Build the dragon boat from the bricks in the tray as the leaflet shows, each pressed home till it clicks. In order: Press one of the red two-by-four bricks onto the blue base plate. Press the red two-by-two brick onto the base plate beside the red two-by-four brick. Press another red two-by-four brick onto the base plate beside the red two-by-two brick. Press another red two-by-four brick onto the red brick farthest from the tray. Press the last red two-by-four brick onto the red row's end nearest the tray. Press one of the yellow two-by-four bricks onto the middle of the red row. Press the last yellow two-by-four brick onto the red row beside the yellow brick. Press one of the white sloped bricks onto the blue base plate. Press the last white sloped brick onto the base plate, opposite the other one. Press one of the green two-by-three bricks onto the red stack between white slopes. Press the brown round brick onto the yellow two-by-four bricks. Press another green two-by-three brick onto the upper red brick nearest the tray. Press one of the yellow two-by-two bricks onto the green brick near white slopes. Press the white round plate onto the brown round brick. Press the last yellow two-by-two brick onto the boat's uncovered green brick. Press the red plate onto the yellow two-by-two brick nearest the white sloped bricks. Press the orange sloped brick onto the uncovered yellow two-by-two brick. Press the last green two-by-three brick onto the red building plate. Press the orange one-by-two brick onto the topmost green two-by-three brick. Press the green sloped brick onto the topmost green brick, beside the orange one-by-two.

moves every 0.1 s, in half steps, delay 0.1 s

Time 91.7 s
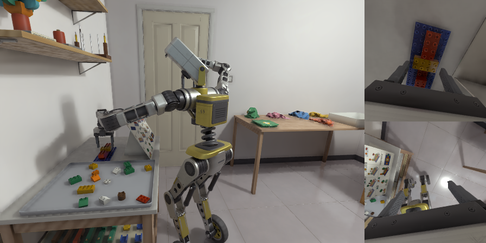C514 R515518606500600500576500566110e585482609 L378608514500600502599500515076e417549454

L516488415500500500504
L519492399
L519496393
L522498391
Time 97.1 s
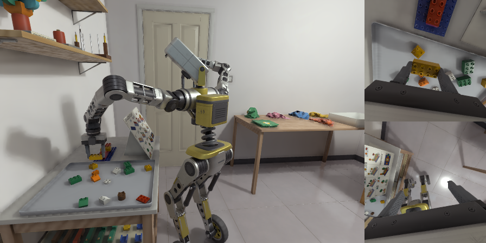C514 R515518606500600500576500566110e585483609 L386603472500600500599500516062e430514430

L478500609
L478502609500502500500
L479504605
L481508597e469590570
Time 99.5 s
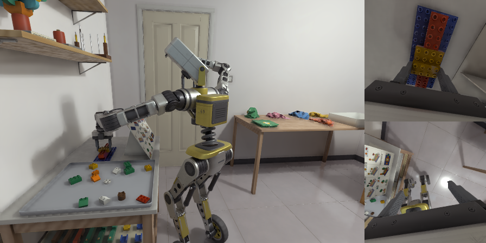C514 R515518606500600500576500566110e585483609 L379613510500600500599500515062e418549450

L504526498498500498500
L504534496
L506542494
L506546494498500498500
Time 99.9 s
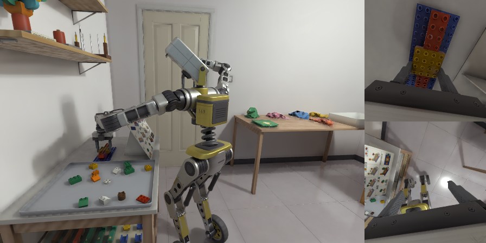C514 R516518606499600500576500566110e585482609 L379615510500600500599500515062e418550451

hold
hold
L504524496
L500504498498500498514
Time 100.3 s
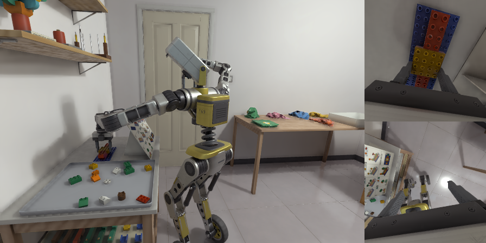C514 R516519606500600500576500565110e585483609 L379615510499600501599500515062e418550450

L500500500
L500496502500500500500
hold
hold
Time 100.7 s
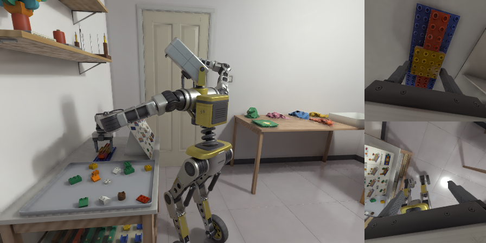C514 R516518606500600500576500566110e585483609 L379615510500600500599500515076e418550450

hold
R500496500 L500494498
R500484500e500482500 L500482500e500480498
R500468500e502466500 L500466500e500464500
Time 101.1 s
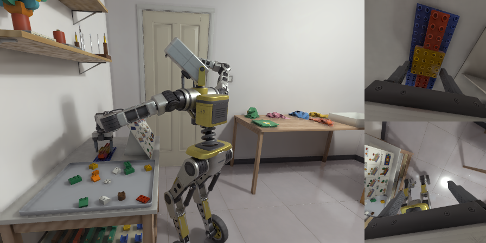C514 R515517606500600500576500565110e585481609 L379613510500600500599500515076e418548450

R500460500e502458500 L500458500e500458500
R500464500e502462502 L500464500e500462500
R500474500e500474502 L500476500e500474500
Re500490500
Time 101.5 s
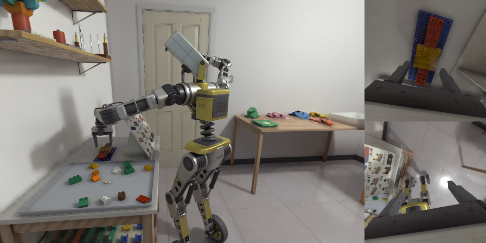C514 R515509606500600500576500566110e585473609 L379605510500600500599500515076e418540450

hold
hold
hold
hold
hold
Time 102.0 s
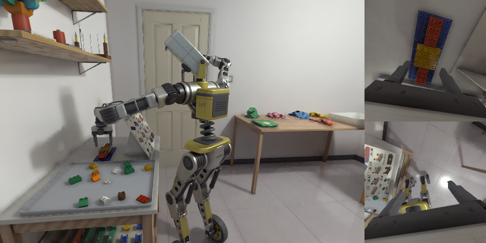C514 R515509606500600500576500566110e585473609 L379605510500600500599500515076e418540450

Le496482498
Le492472499
Le492472501
Le492474503
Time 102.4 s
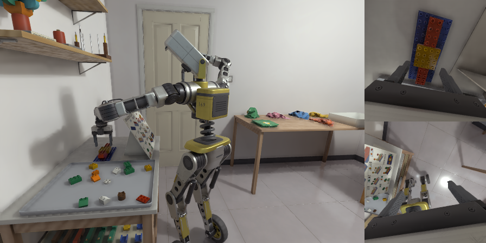C514 R515509606500600500576500566110e585473609 L379605510500600500599500514076e417536450

Le494474502
Le494480504
L500500500e494478504
Le494480506
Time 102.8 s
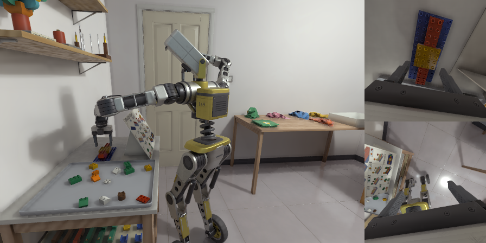C514 R515509606500600500576500565110e585473609 L379605510500600500599500515076e416531451

Le496476502
hold
Le496480504
Le496478506
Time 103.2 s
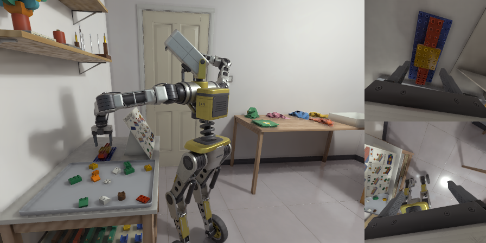C514 R515509606500600500576500566110e585473609 L379605510500600500599500515076e415527452

Le496478506
Le496478506
Le496478506
Le496478506
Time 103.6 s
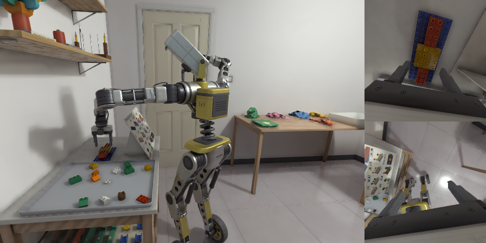C514 R515509606500600500576500565110e585473609 L379605510500600500599500515076e414522453

Le495480508
hold
hold
hold
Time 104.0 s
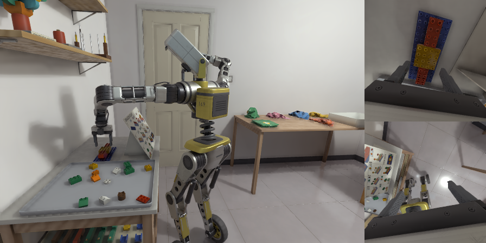C514 R515509606500600500576500566110e585473609 L379605510500600500599500515076e413519454

hold
L500488498
L501478492500496500500
L504478470500482500500
L510484445500466500500
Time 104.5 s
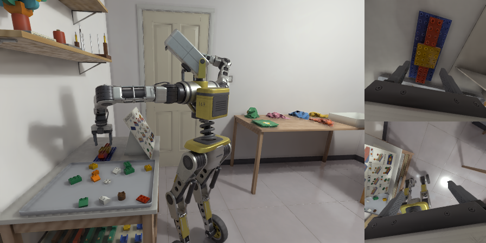C514 R515509606500600500576500566110e585473609 L379602509500600500599500517076e415519451

L516488419498450502500
L521492401498438502472
L529496394498434502500
L535498396498434502500e572522417
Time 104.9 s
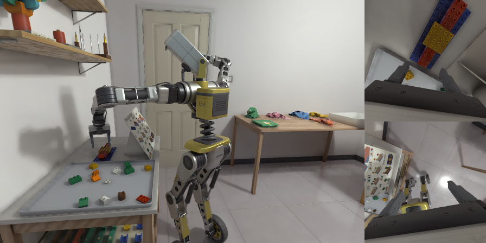C514 R515509606500600500576500566110e585473609 L384600487499600499581502559048e425520433

L539500398498432502500e578528423
L543500401500432502500
L547500401500432502500
L549502399498432502500
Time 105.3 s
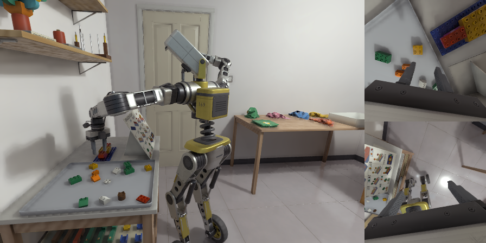C514 R515509606500600500576500566110e585473609 L391600468498600498547503588048e443525417

L551502403498432502500e596514453
L553502403498434504500e599516461
L553504405500434504500e598510469
L555506406500432504500e598504477
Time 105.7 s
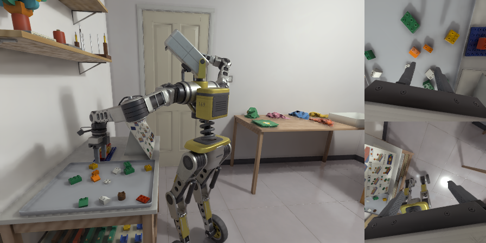C514 R515509606500600500576500565110e585473609 L403600447497600496498504600048e465528409

L555508406500432504500e589490484
L555510406500434504500e577456487
L555512404500434504500e561438492
Re500502500 L551516405500434504500e544434497
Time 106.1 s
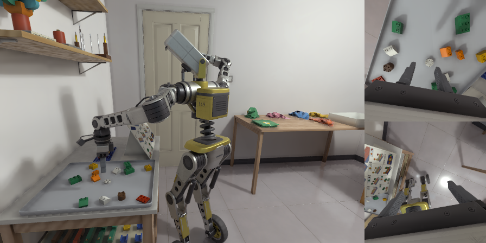C514 R515509606500600500576500566110e585473609 L415602426496600494449503586048e482521406

L546522413500440504500e526438502
L539526423500448504500e506446504
L526530446500462502500e488466503
L512532471500478502500e482484501
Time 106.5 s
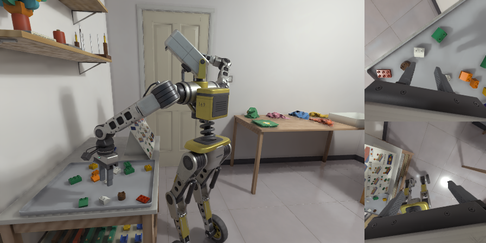C514 R515509606500600500576500565110e585473609 L424607408496600493418501557048e484510406

L503524488e482490501
L502512496e480488503
L500504500
hold
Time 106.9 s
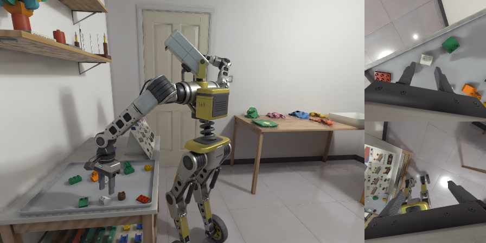C514 R515509606500600500576500565110e585473609 L425611406495600492415500552048e481508407

hold
hold
hold
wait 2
L500514502e484498501
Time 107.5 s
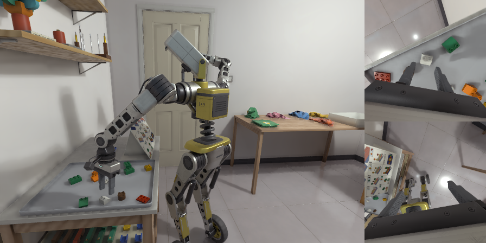C514 R515509606500600500576500566110e585473609 L425611406495600492415500552048e481508407

L500528502500498500500e470496502
L500534502e456492505
L500532500e460496505
L500524500e476504502
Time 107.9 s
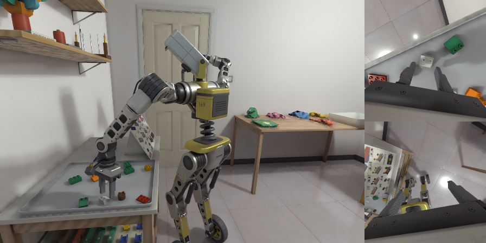C514 R515509606500600500576500566110e585473609 L425618406496600492414500552048e473507407

L500514500e488504501
L500506498
hold
hold
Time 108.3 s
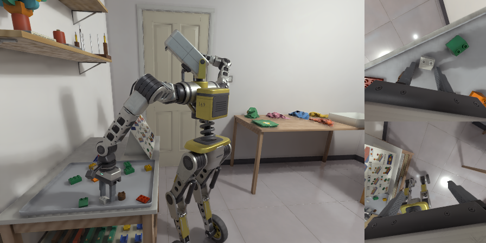C514 R515509606500600500576500566110e585473609 L425620406496600492414500552048e471508408

L500500500502500500460
L500500502502500500460
L500500500500500500469
hold
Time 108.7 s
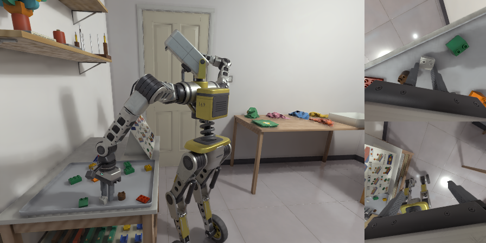C514 R515509606500600500576500566110e585473609 L425620406495600493414500552030e472508408

hold
hold
Le512508497
Le533526492
Le543542491
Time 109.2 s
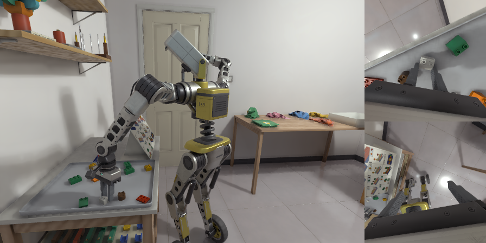C514 R515509606500600500576500566110e585473609 L425620406495600493414500552030e475510407

Le545546493
Le546550495
Le546552499
Le542556503
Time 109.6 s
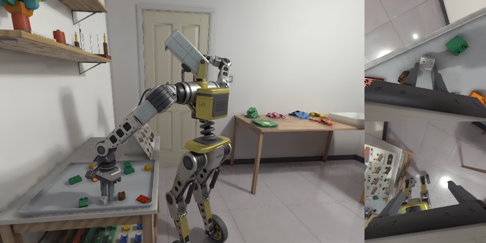C514 R515509606500600500576500565110e585473609 L425620406495600493414500552030e485521406

Le530542504
hold
hold
hold
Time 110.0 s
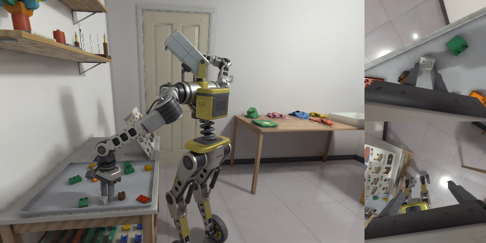C514 R515509606500600500576500566110e585473609 L425620406495600493414500552030e488526406

L500498500
L500488502
L498476504e494474498
L487466511500496500500e474454496
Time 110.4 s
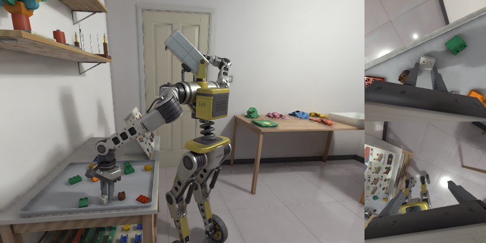C514 R515509606500600500576500565110e585473609 L425616407495600493414500551030e488524406

Re498498500 L470462524500494500500e452442499
L449464545500492500500e426444503
L436470562500490500500
L431476573500488500500
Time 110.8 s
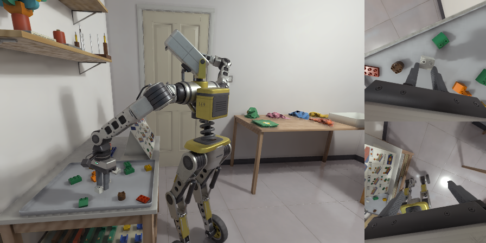C514 R515509606500600500576500566110e585473609 L415609415496600492411500547030e475513406

L432480578500486500500
L436484584500486500500e429514515
L442488588500486500500e426518521
L446490590500486500500e426516525
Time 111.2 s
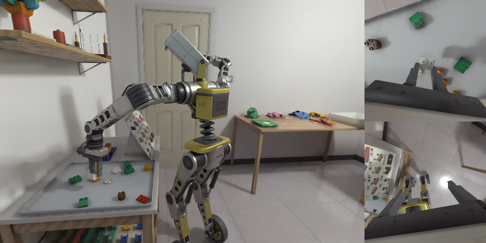C514 R515509606500600500576500565110e585473609 L401606433497600492407500537030e459515410

L451492593500486500500e428516529
L455492595502486500500
L459494597502486500500
L463494600500486500500
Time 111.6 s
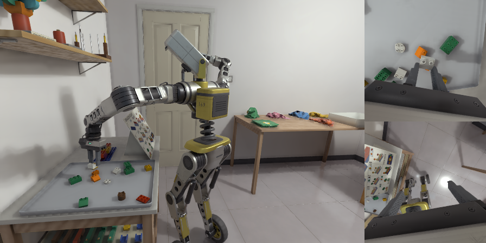C514 R515509606500600500576500566110e585473609 L391604454498600492404500527030e443518417

L467496600500486500500
L469498600500486502500
L471498600500486502500
L473498602500486500500
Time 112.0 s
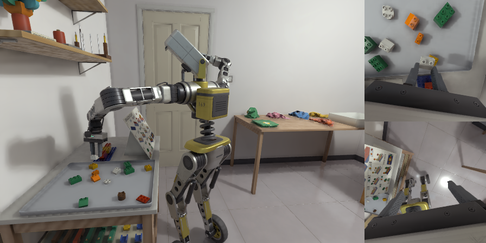C514 R515509606500600500576500566110e585473609 L384604476498600491401500517030e428520430

L475498603500486500500
L477500603502486500500
L475500603502486500500e450506585
L475500603500486500500e456502591
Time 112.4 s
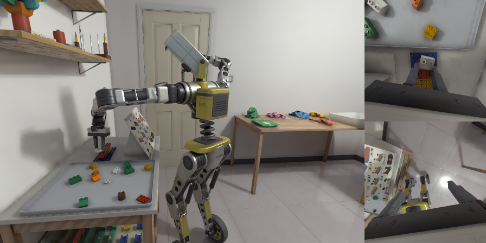C514 R515509606500600500576500566110e585473609 L379604498500600492400500506030e416522447

L473500604500488502500
L473502602500488500500
L473502602500486500500
L469502600500486502500
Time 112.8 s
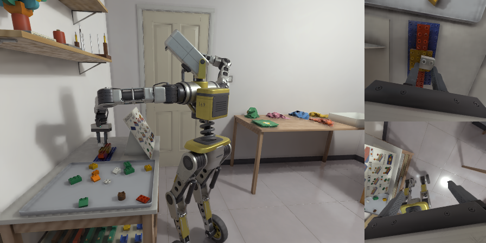C514 R515509606500600500576500566110e585473609 L373604521501600491400500496030e409524469

L469506596500486502500
L470508582502488500500
L475512564502490500500
L483526537
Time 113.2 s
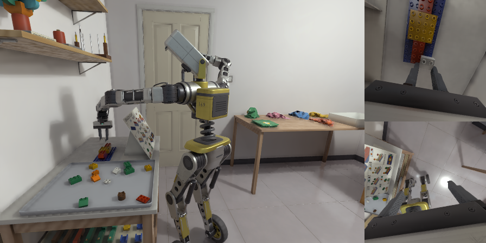C514 R515509606500600500576500566110e585473609 L367606539502600491401500486030e410528490

L491540517
L496546504
L498544500
L500528500
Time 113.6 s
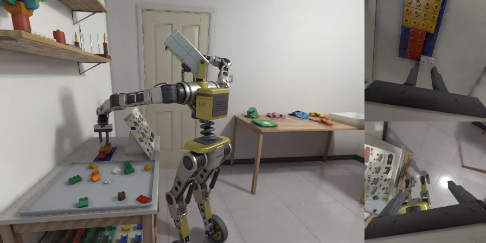C514 R515509606500600500576500566110e585473609 L366616541501600492401500486030e412534497

L500514500
hold
hold
hold
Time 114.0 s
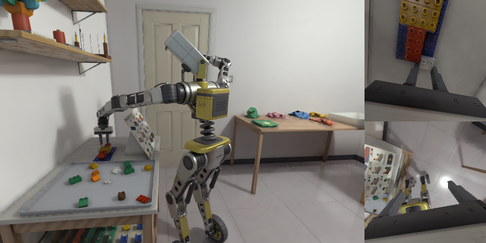C514 R515509606500600500576500566110e585473609 L366616541501600492401500486030e412535497

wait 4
L502504496
L503508492
L502510494
L500512498
L502518500
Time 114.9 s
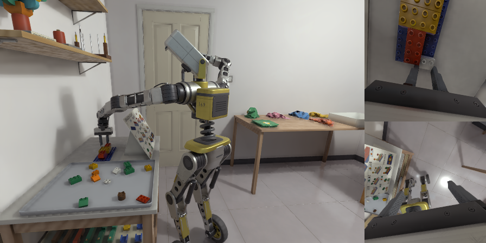C514 R515509606500600500576500566110e585473609 L366618540501600492401500486030e412536497

L504526498
L504536496506500498500
L506546494510500499500
L506548494508500499500
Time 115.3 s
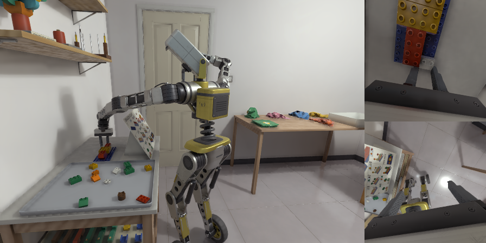C514 R516509606499600500576500566110e585473609 L366619540501600494401500486030e412537496

hold
hold
hold
L504526496
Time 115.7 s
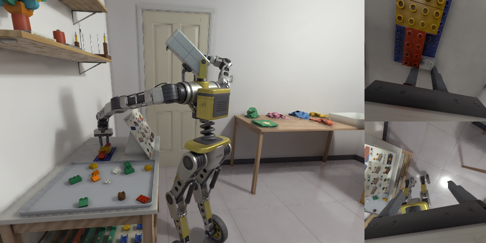C514 R517509606499600500576500566110e585473609 L366620540500600497401500485030e412537494

L502506500500500500514
L500502500
hold
hold
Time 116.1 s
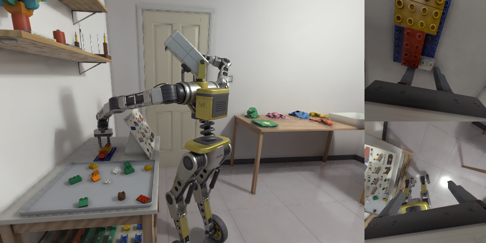C514 R515509606500600500576500565110e585473609 L366620540500600497401500485044e411536493

hold
hold
L500486502
L500470502
L500452500
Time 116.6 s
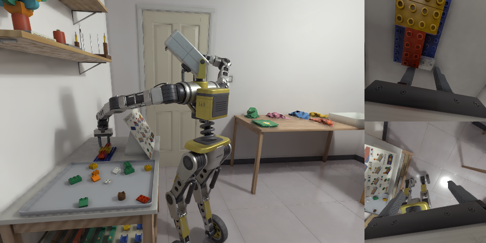C514 R515509606500600500576500566110e585473609 L366618540500600497401500485044e411534492

L502446494
L509458481500504498500
L519474459500510498504e492472441
L529486434502516498500e496470414
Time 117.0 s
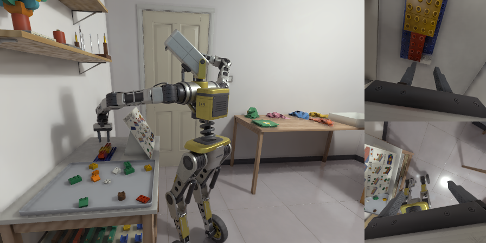C514 R515509606500600500576500566110e585473609 L368608537501600497401500488044e409528483

L534492412504520498500e503478392
L533496400504522498500e512484391
L529496398502522498500
L529498396502522498500
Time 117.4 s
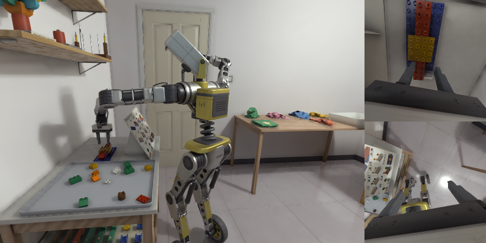C514 R515509606500600500576500566110e585473609 L374606518501600500400501503048e412524460

L527500396504522498500
L527500396504522498500
L531500398502522498500
L535502400502524498500
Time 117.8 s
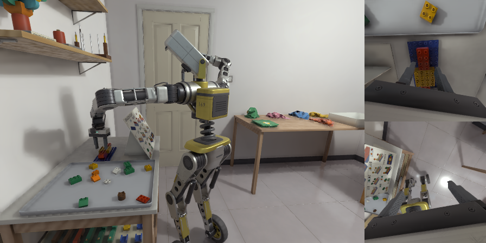C514 R515509606500600500576500566110e585473609 L382606493502600502402501521048e421522439

L541502403504524498500
L549502403504522498500
L558502410504522498500
L568504419502522498500e572484439
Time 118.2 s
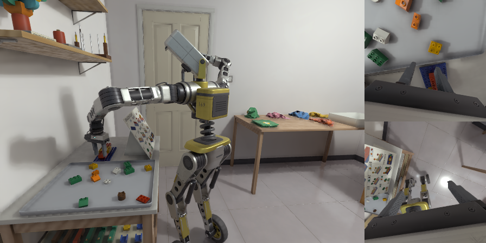C514 R515509606500600500576500566110e585473609 L390606474503600505407501536048e435518423

L575506429502522498500e578488443
L580508441504520500500
L577510453504516500500
L560514468502512498500
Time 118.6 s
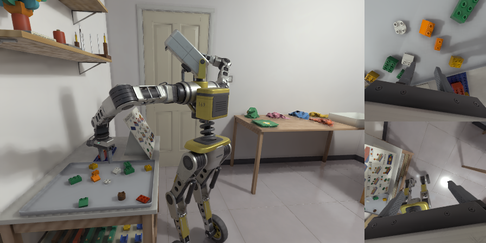C514 R515509606500600500576500566110e585473609 L407608460504600507414500550048e451514413

L539518483500508498500
L519516493
L506510496
L500504500500500500500
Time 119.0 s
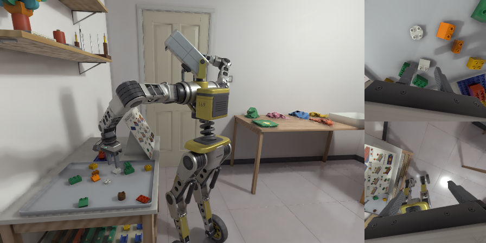C514 R515509606500600500576500566110e585473609 L414611456505600507416500554048e453513412

hold
hold
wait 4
L500514498
L500528496e488512505
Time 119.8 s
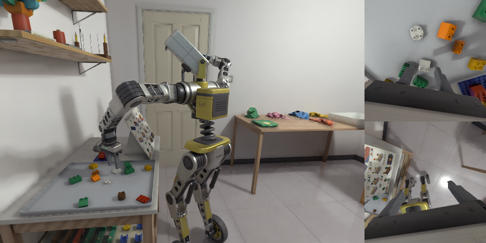C514 R515509606500600500576500566110e585473609 L414611456505600507416500554048e452513413

L500534496e488516505
L498532500e483510507
L500524500
L500514500
